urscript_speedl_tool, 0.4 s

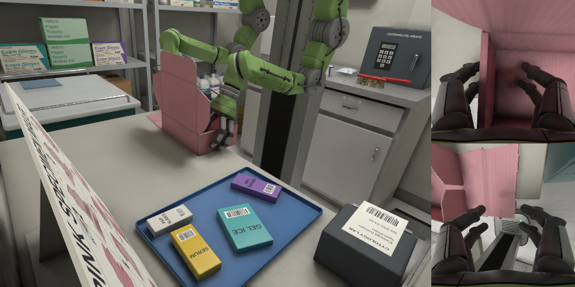R -152 354 1049, 10 91 -40, -59 38 71, 59, tips 19 -37 147, 18 38 147, -18 38 146, -18 -38 147. L -3 372 736, -35 88 -32, -63 3 77, 60, tips 18 38 146, 18 -38 146, -18 -38 147, -18 36 146. Base. Camera 1279, 2 46 89, 100 -5 0

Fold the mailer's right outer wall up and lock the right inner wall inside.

speedl(in_tool([-0.007, 0.004, 0.044, -0.02, 0.00, 0.02]), a=5) # right
rq_move(136) # right
set_thumb([0.000, 0.000, 0.000]) # right
set_index([0.000, 0.000, 0.000]) # right
set_middle([0.000, 0.000, 0.000]) # right
set_ring([0.000, 0.000, 0.000]) # right
speedl(in_tool([0.000, 0.000, 0.000, 0.00, 0.00, 0.00]), a=5) # left
rq_move(134) # left
set_thumb([0.000, 0.000, 0.000]) # left
set_index([0.000, 0.000, 0.000]) # left
set_middle([0.000, 0.000, 0.000]) # left
set_ring([0.000, 0.005, 0.000]) # left
set_base([0.000, 0.000, 0.000])
